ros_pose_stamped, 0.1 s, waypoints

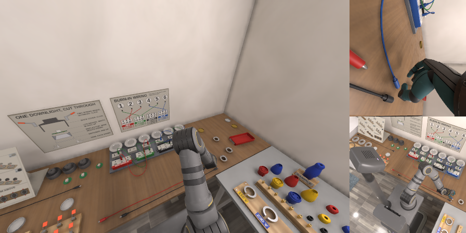R 354 -331 27, -18 -51 -84, 94 -34 0, 11, tips 14 23 90, 14 56 92, 6 37 62. Base. Camera 20 121 756, 75 -34 -57, -42 -91 0
pose: {position: {x: 0.3536, y: -0.3312, z: 0.0269}, orientation: {x: 0.784, y: 0.552, z: -0.233, w: 0.163}}
gripper: {position: 0.0109}
thumb: {thumb_x: 0.0142, thumb_y: 0.0228, thumb_z: 0.0903}
index: {index_x: 0.0144, index_y: 0.0561, index_z: 0.0918}
middle: {middle_x: 0.0056, middle_y: 0.0366, middle_z: 0.0619}
base: {forward: 0.0000, left: 0.0000, turn_left: 0.000}

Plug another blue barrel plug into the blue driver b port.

pose: {position: {x: 0.3535, y: -0.3309, z: 0.0251}, orientation: {x: 0.783, y: 0.553, z: -0.233, w: 0.164}}
gripper: {position: 0.0118}
thumb: {thumb_x: 0.0137, thumb_y: 0.0231, thumb_z: 0.0903}
index: {index_x: 0.0144, index_y: 0.0553, index_z: 0.0918}
middle: {middle_x: 0.0056, middle_y: 0.0365, middle_z: 0.0612}
base: {forward: 0.0001, left: -0.0007, turn_left: 0.000}
